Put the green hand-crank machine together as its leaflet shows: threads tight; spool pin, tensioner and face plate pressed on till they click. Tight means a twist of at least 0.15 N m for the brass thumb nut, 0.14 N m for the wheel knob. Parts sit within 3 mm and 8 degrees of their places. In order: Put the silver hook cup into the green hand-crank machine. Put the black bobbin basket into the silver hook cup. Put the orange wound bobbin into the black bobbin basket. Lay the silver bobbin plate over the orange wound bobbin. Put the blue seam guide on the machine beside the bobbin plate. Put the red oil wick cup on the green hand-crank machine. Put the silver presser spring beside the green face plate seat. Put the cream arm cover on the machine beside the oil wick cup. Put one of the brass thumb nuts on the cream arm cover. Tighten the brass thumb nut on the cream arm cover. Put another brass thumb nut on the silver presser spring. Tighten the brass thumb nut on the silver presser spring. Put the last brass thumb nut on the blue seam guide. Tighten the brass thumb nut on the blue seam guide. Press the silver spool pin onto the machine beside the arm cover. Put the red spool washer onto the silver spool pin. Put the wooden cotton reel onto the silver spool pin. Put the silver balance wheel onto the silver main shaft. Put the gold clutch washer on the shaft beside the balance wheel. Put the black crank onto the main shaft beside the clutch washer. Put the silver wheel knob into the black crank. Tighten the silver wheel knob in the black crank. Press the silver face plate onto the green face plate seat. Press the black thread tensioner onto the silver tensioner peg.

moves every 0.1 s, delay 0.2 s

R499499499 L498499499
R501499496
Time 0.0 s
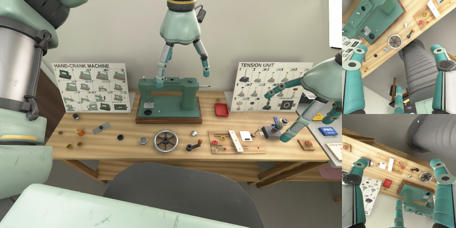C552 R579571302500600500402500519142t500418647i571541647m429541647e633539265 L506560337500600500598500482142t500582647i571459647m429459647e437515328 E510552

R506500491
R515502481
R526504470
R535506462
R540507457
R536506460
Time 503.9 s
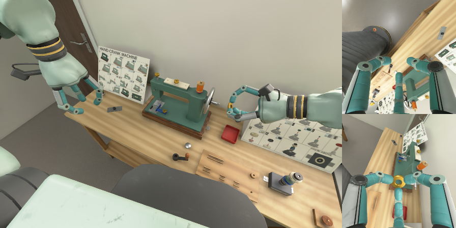C551 R550584326431552550563509577026t500478633i518509632m482509632e638538247 L435575323500600499432501573040t500528646i524486647m476486646e372530296 E516551

R511453510485509520500
R515458515485509520500
R519464519485509520500
R523478523485508520500
R526493525484507520500
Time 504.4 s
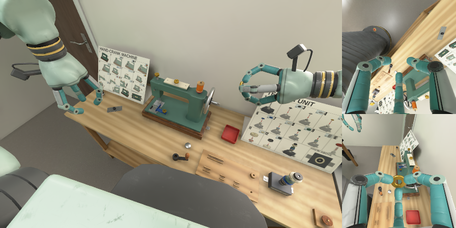C551 R555566331425542550565541564026t500478633i518509632m482509632e639539243 L435575323500600499432500573040t500528646i524486647m476486646e372530296 E516551

R524511525484507520500e498523513
R520526523484507520500
R516536520484506519500
R512542517483506519500
R510545515483505519500
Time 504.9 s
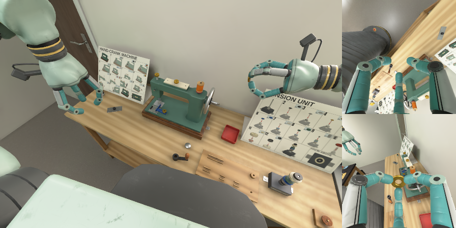C551 R563567340419532550556570546026t500478633i518509632m482509632e639546246 L435575323500600499432500573040t500528646i524486647m476486646e372530296 E516551

R507546514483505519500
R507547514483504519500
R506547513483504519500
R505547512483503519500e487537518
R505548512482503519500e486535517
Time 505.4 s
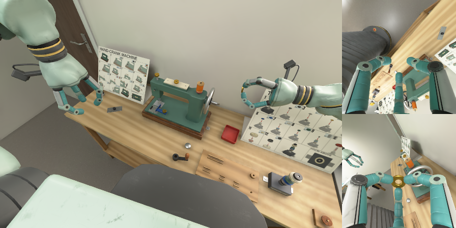C551 R567585347415522549537590524026t500478633i518509632m482509632e637561250 L435576323500600499432500573040t500528646i524486647m476486646e372530296 E516551

R505548512482502519500e483535520
R505548512482502519500e481534521
R504547511482501519500e478535522
R503547511482501518500
R502544511483500517500
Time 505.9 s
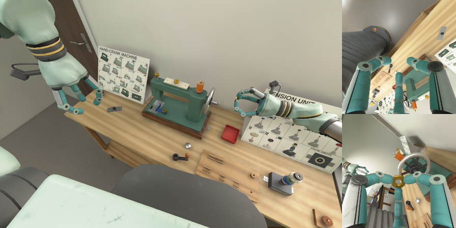C551 R569603352413510547512599500026t500478633i518509632m482509632e632574256 L435575322500600499432500573040t500528646i524486647m476486646e372530296 E516551

R499540511484500515500
R495529510488500512500
R491519509492500508500
R491509506
R493503503
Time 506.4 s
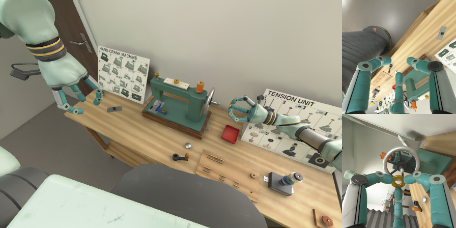C551 R569619356411501546491597480026t500478633i518509632m482509632e622587265 L435575322500600499432500573040t500528646i524486647m476486646e372530296 E516551

hold
Rt500506497i494496497m506494496
hold
R500499499
hold
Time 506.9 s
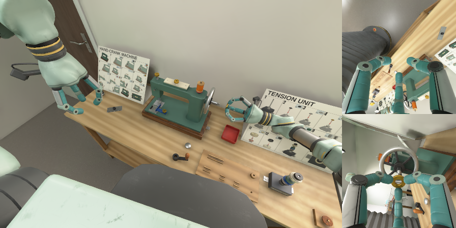C551 R567621358411500546488597477026t500478633i518509633m482509632e619589267 L435575322500600499432500573040t500528646i524486647m476486646e372530296 E516551

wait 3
R498498499
R496498500
R494499501
R493499502500499500500
R493499502
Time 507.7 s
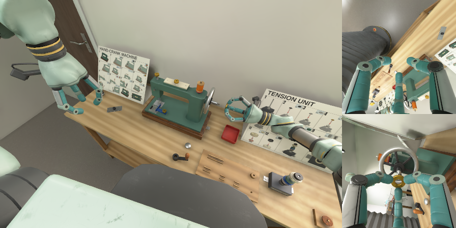C551 R566621358411500546489597477026t500478633i518509633m482509632e619589268 L435575322500600499432500573040t500528646i524486647m476486646e372530296 E516551

R493499502
R493499501
R493499501
R493499501
R492499502
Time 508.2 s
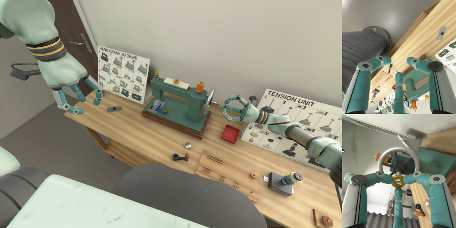C551 R564621360411500545489597477026t500478633i518509633m482509632e618590269 L435575322500600499432501573040t500528646i524486647m476486646e372530296 E516551

R492499502
R492498502
R493498502
R493498502
R493499502500499500500
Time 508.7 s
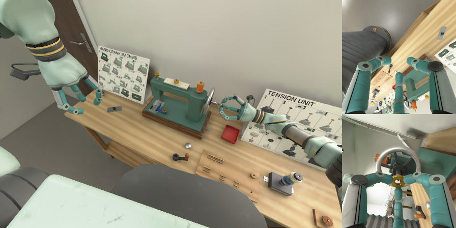C551 R561621361411500545489597477026t500478633i518509633m482509632e617590270 L435575322500600499432501573040t500528646i524486647m476486646e372530296 E516551

R493499502
R493499502
R493498502
R493498502
R493498502
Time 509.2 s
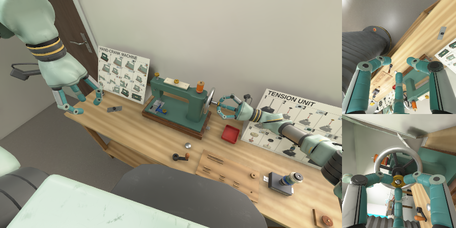C551 R558621362410500544489597477026t500478633i518509633m482509632e615591272 L435575322500600499432501573040t500528646i524486647m476486646e372530296 E516551

hold
hold
hold
hold
R499499498
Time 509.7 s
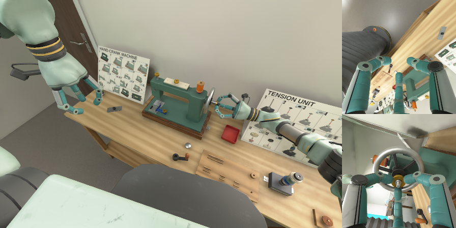C551 R556621363410500544489597477026t500478633i518509633m481508632e614591273 L435575322500600499432501573040t500528646i524486647m476486646e372530295 E516551

R497499499
R494499501i494495496m506496496
R490499503
R487498504
R487498504
R489498504
R492499502
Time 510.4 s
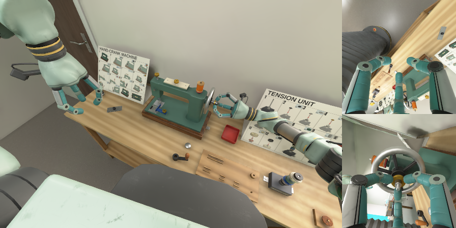C551 R553621365410500544489597477026t500478633i518509633m482508632e612591274 L435575322500600499432500573040t500528646i524486647m476486646e372530296 E516551

R495498501
hold
hold
hold
Rm506497496
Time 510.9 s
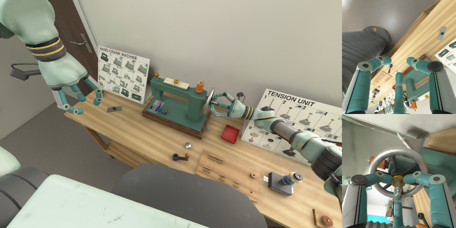C551 R551621366410500545489597477026t500478633i518509633m481508632e611592276 L435575322500600499432500573040t500528646i524486647m476486646e372530296 E516551

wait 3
R499498499
hold
R500498498t500504498i496496497m505498497
Rt500501499i498499499m502499499
Rt500499500i501500500m499500500
Rt500498500i502501500m498501500
Rt500496500i503502500m496502500
Rt500496500i504503500m496503500
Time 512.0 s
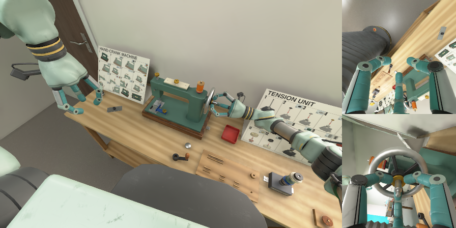C551 R551621366410500544489597477026t500477632i518509633m481508632e611592275 L435575322500600499432501573040t500528646i524486647m476486646e372530296 E516551

Rt500498500i504503500m497503500
Ri502502500m499503500
hold
R503499498i500501500
R506499496t500499500i501501500m498502500
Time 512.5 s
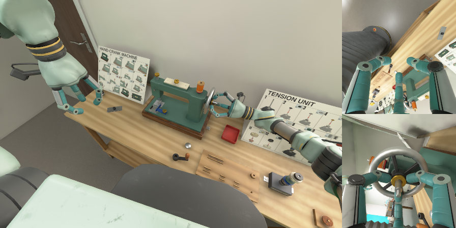C551 R551621366410500544489597477036t500473633i523512633m477512632e611592275 L435575322500600499432501573040t500528646i524486647m476486646e372530296 E516551

R515499491e506496496
R525498486i501501500m499501500e511495492
R535498482e515494487
R539498479e516495485
R536499481e513496487
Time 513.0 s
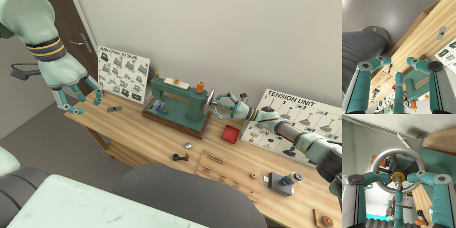C551 R556621364410500544489597477039t500472632i524514633m476514632e613591274 L435575322500600499432501573040t500528646i524486647m476486646e372530295 E516551

R528499485e509497490
R517499490e504498496
hold
R503498497
hold
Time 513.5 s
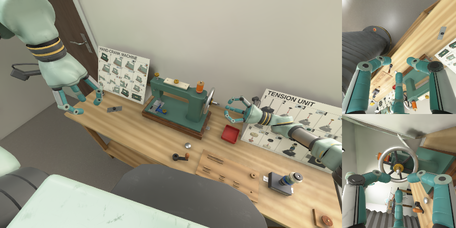C551 R567622358410500545489597477039t500472632i524514633m476514632e619589268 L435575322500600499432500573040t500528646i524486647m476486646e372530296 E516551

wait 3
Rt500498502i502501502m498501502
Rt500487510i512507510m488507510
Rt500470515i529517516m471517516
Rt500454511i538522511m463522511
Rt500463504i533519503m468519503
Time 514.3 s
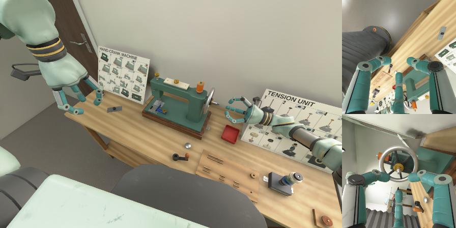C551 R568621358410500544489597477048t500468637i528516637m472516636e619589268 L435575322500600499432500573040t500528646i524486647m476486646e372530296 E516551

Rt500477498i520511498m480512498
Rt500491498
hold
hold
hold
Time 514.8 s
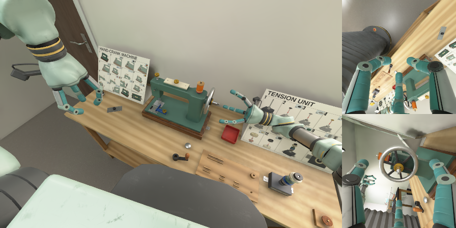C551 R568621358410500544489597477142t500419647i570540647m430541647e619589268 L435575322500600499432501573040t500528646i524486647m476486646e372530296 E516551

Re496509498
Re495514496
Re494518494
Re493518495
Re492518495
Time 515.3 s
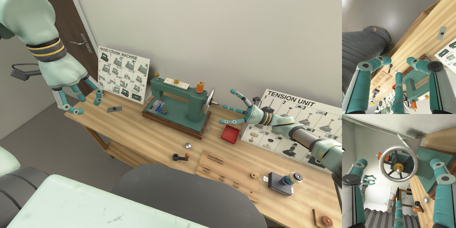C551 R567621358410500544489597477142t500418646i571541647m429541646e619591267 L435575322500600499432501573040t500528646i524486647m476486646e372530296 E516551

Re491517496
hold
hold
hold
hold
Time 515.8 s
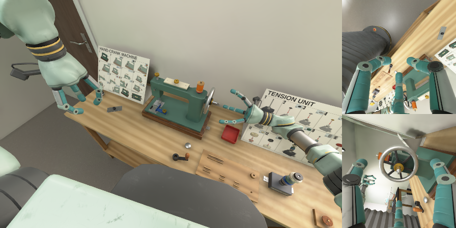C551 R567621358410500544489597477142t500418646i571541647m429541646e616597265 L435575322500600499432501573040t500528646i524486647m476486646e372530296 E516551

hold
R498493494500500498500t500504500i497499500m503498500
R496487489499500494500t500513500i490495500m511494500
R492475480499500488500t500512500i490495500m511494500e526481478
R487464472498499482500t500510500i491495500m510494500
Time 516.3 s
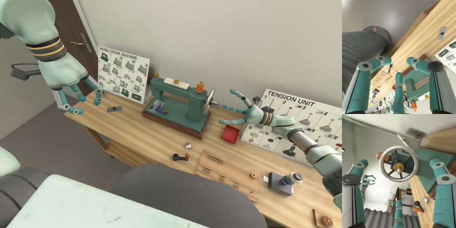C551 R567621357410501544490597477142t500421647i569540647m431540647e616597264 L435575322500600499432501573040t500528646i524486647m476486646e372530296 E516551

R482456464498499477500t500506500i491495500m510494500
R479452460498498475500t500505500i491495500m510494500
R474453458498498474500t500505500i491495500m510494500
R470456458498497474500t500506500i491495500m510494500
R463463459497496474500t500507500i491494500m510494500
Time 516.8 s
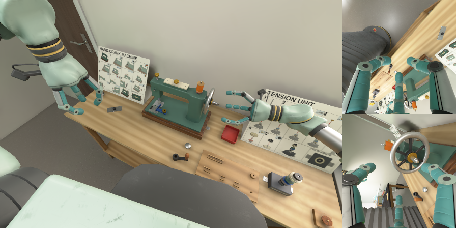C551 R561608346413526543516595474107t500436647i553531647m449530647e629584254 L435575322500600499432500573040t500528646i524486647m476486646e372530296 E516551

R457471460496495474500t500508500i491494500m510494500
R451484463496495474500t500509500i491494500m510494500
R447497467496495473500t500509500i490494500m510494500
R446510473496494473500t500508500i489494500m511494500
R447520478495494474500t500511500i489494500m509495500
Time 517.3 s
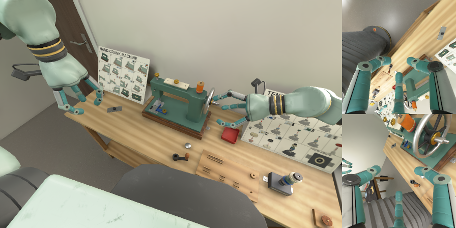C551 R545597331426557536549582472077t500448647i539522647m464521647e635558255 L435576323500600499432500573040t500528646i524486647m476486646e372530296 E516551

R449530482495493474500t500512500i495497500m505497500
R452537485495493474500t500512500i494497500m503498500
R456543486495493474500t500502499i497498499m502499499e432482565
R459546487494492475500t500503499i491495498m507496498
R463550488493492475500t500504500i499499500m501500500
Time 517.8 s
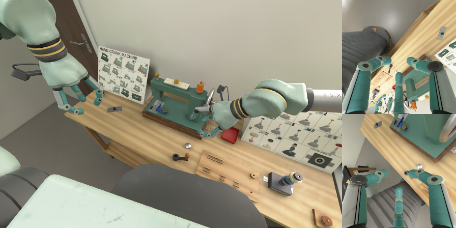C551 R526608324448581525577558473049t500465647i528516647m474515647e621542278 L435576323500600499432500573040t500528646i524486647m476486646e372530296 E516551

R467552489493491475500t500504500
R470555490493491475500t500504501m497502501
R473557490492491476500t500503500i501501500
R476557490492491477500t500502500
R479555491492492479500
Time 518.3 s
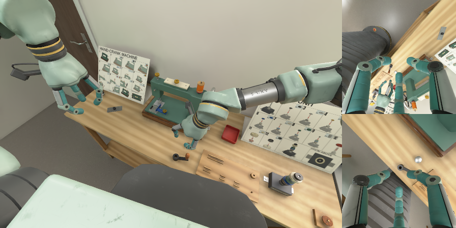C551 R513629320476596511594526478043t500469647i525514647m475515647e592540300 L436575322500600499432500573040t500528646i524486647m476486646e372530296 E516551

R484547492494493484500
R489538494495495489500
R495526496
R499516497499499497500
hold
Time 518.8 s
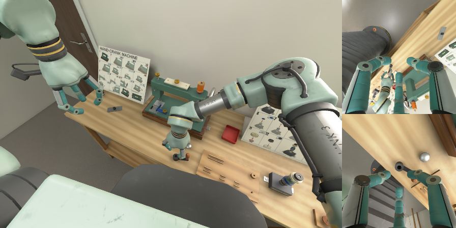C551 R507649317498600500599502486043t500470647i525515647m475515647e567549308 L436575322500600499432501573040t500528646i524486647m476486646e373530296 E516551

hold
hold
R500499499
hold
hold
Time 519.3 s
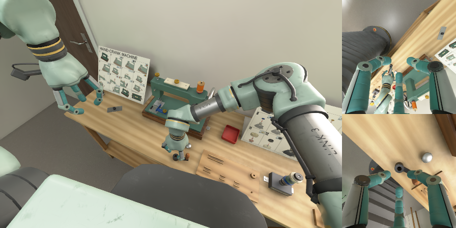C551 R506652317500600500599500487043t500470647i525515647m475515647e563552309 L436575322500600499432501573040t500528646i524486647m476486646e373530296 E516551

hold
R501502499
R502507499
R502515499
R502523499
R501528499
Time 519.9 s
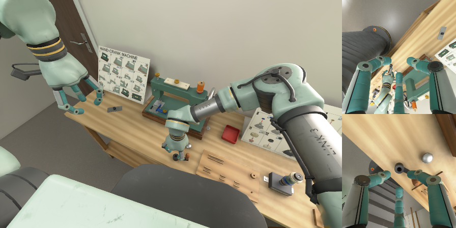C551 R506653317500600500599500487043t500470647i525515647m475515647e563553309 L436575322500600499432501573040t500528646i524486647m476486646e373530296 E516551

R501531499
R501531499
R501529498
R500522498e498524497
R500516498e503521496
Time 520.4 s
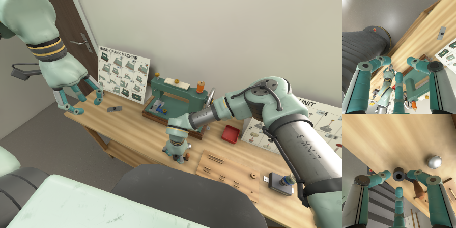C551 R506665317500600499599500487043t500470647i525515647m475515647e562562309 L436575322500600499432501573040t500528646i524486647m476486646e373530296 E516551

R500509499
hold
R501501499
hold
hold
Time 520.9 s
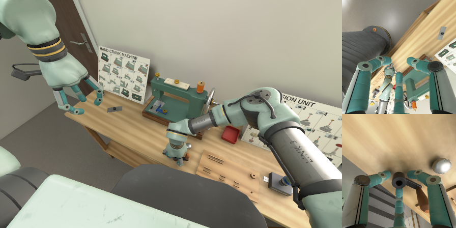C551 R506670317500600500599500487043t500470647i525515647m475515647e562569308 L436576322500600499432501573040t500528646i524486647m476486646e373530296 E516551

Rt500505500i496497500m504497500
hold
Rt500505500i495497500m504497500
Rt500505500i495498500m505497500
Rt500505500i495498500
Rt500503500i495497500m505498500
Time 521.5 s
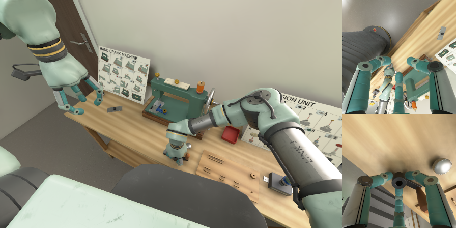C551 R506671317500600500599500487032t500476647i521512647m479512647e562569308 L436576322500600499432501573040t500528646i524486647m476486646e373530296 E516551

Rt500503499i495497498m505498498
Rt500509496i488493494m512493494
Rt500515493i482489489m518489489
Rt500516492i481489488m519489489
Rt500515493i481489489
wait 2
R501497499
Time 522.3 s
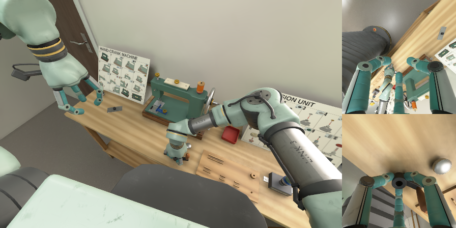C551 R506671317500600500599500487026t500479646i518510646m482510646e562569308 L436576322500600499432501573040t500528646i524486647m476486646e373530296 E516551

R501494499
R501487499
R501478499
R500465499
R500456498
R501456498
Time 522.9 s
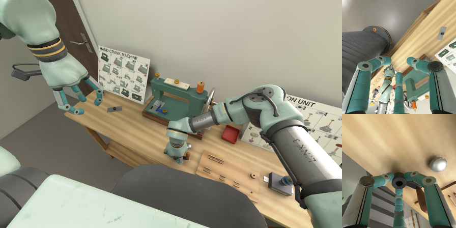C551 R506667317500600500599500487026t500479646i518510646m482510646e563567308 L436576322500600499432501573040t500528646i524486647m476486646e373530296 E516551

R501464498
R501477498
hold
R500494499
hold
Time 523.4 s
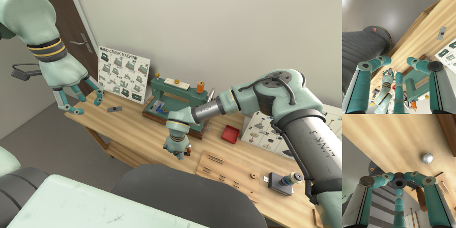C551 R506653317500600500599500487026t500479646i518510646m482510646e565556309 L436576322500600499432501573040t500528646i524486647m476486646e373530296 E516551

hold
hold
B500501501
B502508508
B505520521
B508533534
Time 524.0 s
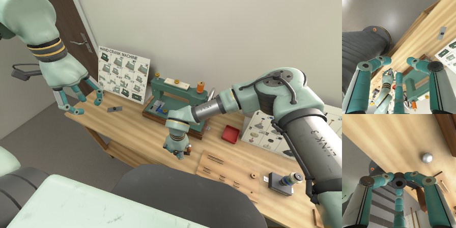C551 R506653317500600500599500487026t500479646i518510646m482510646e565555309 L436576322500600499432501573040t500528646i524486647m476486646e372530296 E516551

B510542542
B511545544
B510540540
B507529529
B504515515
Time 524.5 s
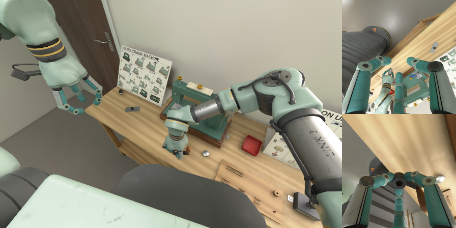C551 R505653317500600499599500487026t500479646i518510646m482510646e564556309 L435576323500600499432501573040t500528646i524486647m476486646e372531295 E516551

B503509510
R509497496501500501500 B507516518
B513529532
B518539542
B519543545
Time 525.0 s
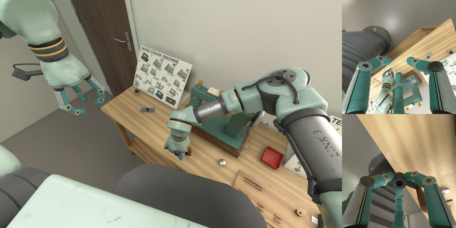C551 R507652317499600500599501487026t500479646i518510646m482510646e564555310 L437574322499600500432499573040t500528646i524486647m476486646e371529298 E516551

R491500503 B517540541
B513529530
B506514514
hold
hold
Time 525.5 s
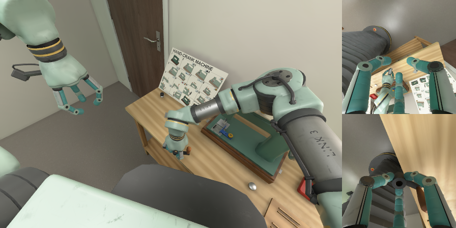C552 R508653315501600499599499487026t500479646i518510646m482510646e569555305 L437577321502600498432502573040t500528646i524486647m476486646e377530292 E516551

hold
hold
hold
hold
hold
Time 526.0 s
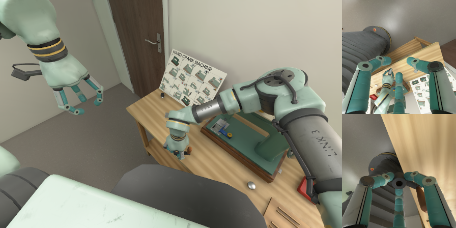C551 R505652318499600500599501487026t500479646i518510646m482510646e562555310 L435575323499600500432500573040t500528646i524486647m476486646e370530297 E516551

hold
hold
hold
hold
hold
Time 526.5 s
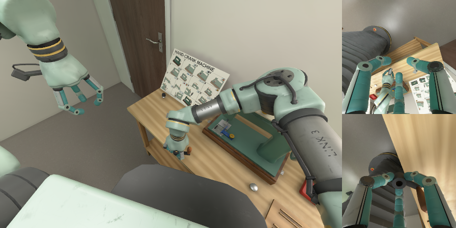C551 R507653317500600500599500487026t500479646i518510646m482510646e565555309 L436575322500600500432500573040t500528646i524486647m476486646e373530296 E516551

hold
E493500
R502498498 E472500
E439501
E405502
